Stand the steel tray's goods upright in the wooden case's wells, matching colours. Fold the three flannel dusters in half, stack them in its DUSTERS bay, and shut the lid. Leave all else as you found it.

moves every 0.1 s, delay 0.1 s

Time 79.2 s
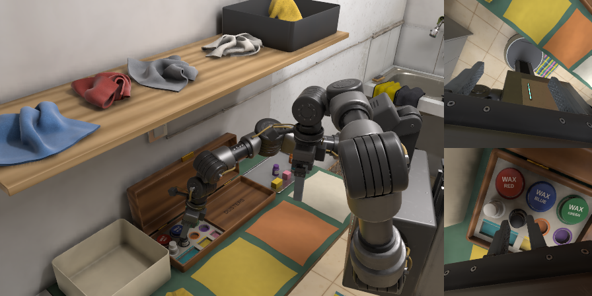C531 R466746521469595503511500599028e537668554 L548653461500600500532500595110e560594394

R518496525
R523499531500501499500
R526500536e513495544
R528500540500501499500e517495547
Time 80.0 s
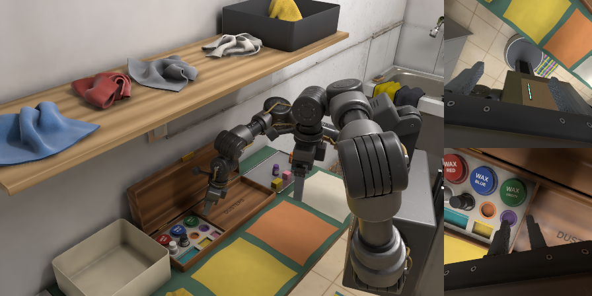C531 R485744548470595504513500599028e548665586 L548653461500600500532500595110e560594394

R530500541500501499500e529499540
R530500540500501499500
R531500540500501499500
R531500540500501499500
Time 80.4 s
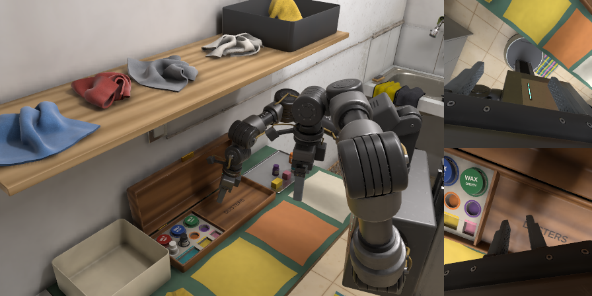C531 R499744568471596504514500599028e564665608 L548653461500600500532500595110e560594394

R531500539
R531500538500501499511e537499529
R532500539500502499500
R533500538
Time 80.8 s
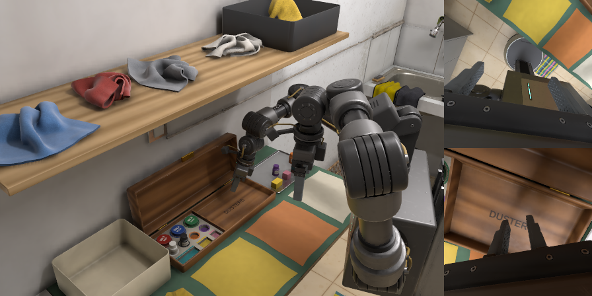C531 R513744585472596505516500599028e580666621 L548653461500600500532500595110e560594394

R533500538
R533500538500501499500
R533500537
R534500537500501500500e546502516 L500500500
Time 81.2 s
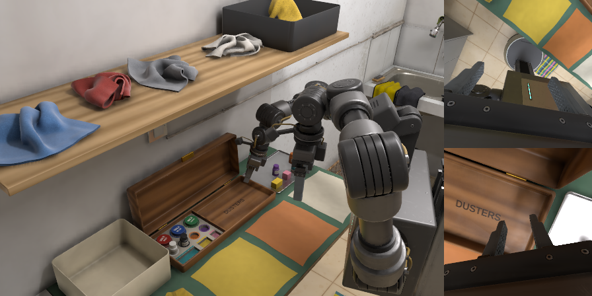C531 R527745602472596505517500598039e598668631 L548653461500600500532500595110e560594394

R534499536500501500500
R535500535500501499500
R535500536500502499500
R535500536
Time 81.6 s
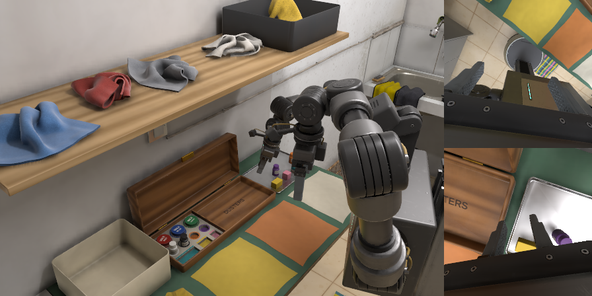C531 R542745617473596505519500598039e618671636 L548653461500600500532500595110e560594394

R536500536500501499500
R536500535500501499500
R536500535
R536500535500501499500
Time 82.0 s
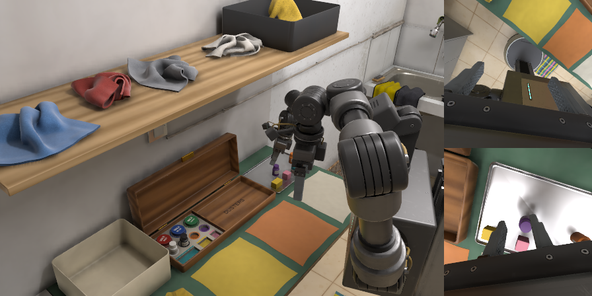C531 R557745633474596505520500598039e636675637 L548653461500600500532500595110e560594394

R535500534
R533500533501501499500
R529500530501502500500
R525500525
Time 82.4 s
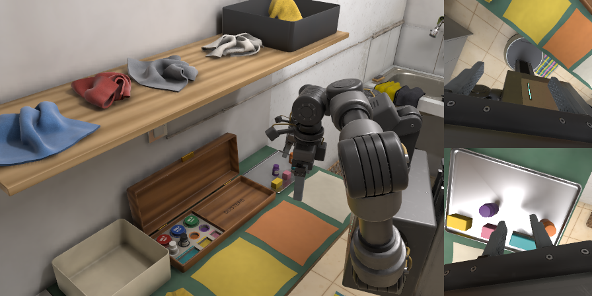C531 R571745647474596506522500598039e649679635 L548653461500600500532500595110e560594394

R520502519500501499500
R514505514
R508507508
R503508503
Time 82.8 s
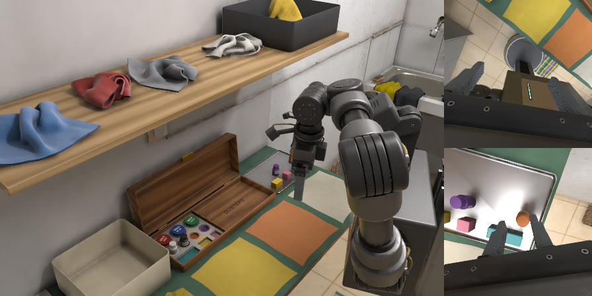C531 R579746655475597506523500597039e654680634 L548653461500600500532500595110e560594394

R501505501
hold
hold
hold
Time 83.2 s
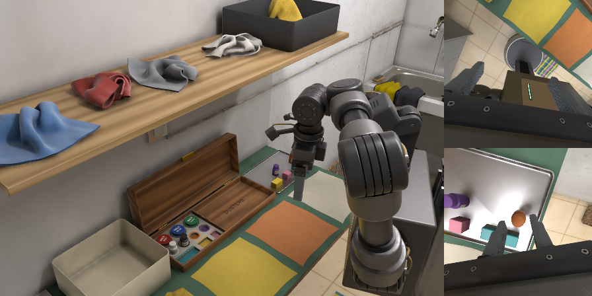C531 R579748656475597506523500597039e654680634 L548653461500600500532500595110e560594394

hold
R500503499
R500506499
R500509500
R500510500
R500509500
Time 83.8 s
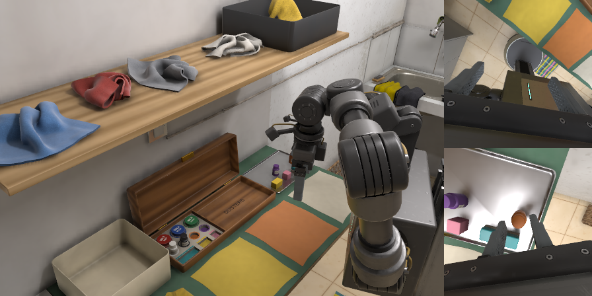C531 R579751655475597506523500597039e654681634 L548653461500600500532500595110e560594394

R500507500
R500504500
hold
hold
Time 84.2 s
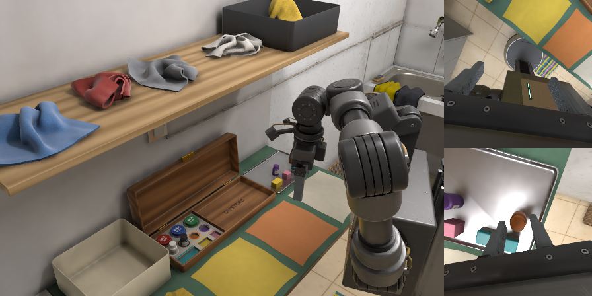C531 R579753655475597506523500597039e654681634 L548653461500600500532500595110e560594394

R500500500500500500478
hold
hold
hold
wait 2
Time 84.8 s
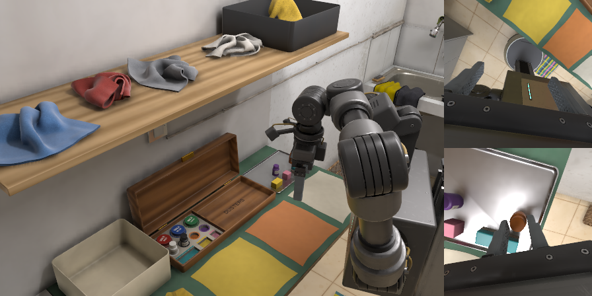C531 R579753655475597506523500597023e654681634 L548653461500600500532500595110e560594394

hold
hold
R500499500500500500494
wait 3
R500494499
R500487499
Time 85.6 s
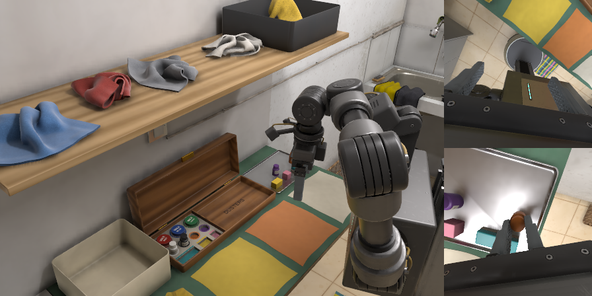C531 R579752655475597506523500597022e654681634 L548653461500600500532500595110e560594394

R500480500
R499476499
R499481498500500500500
R498489498
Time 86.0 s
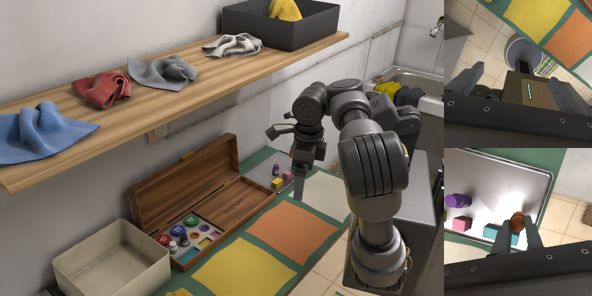C531 R579744655475597506523500597022e654680634 L548653461500600500532500595110e560594394

R497494498
R497495498
R497495497
R497495497e498498500
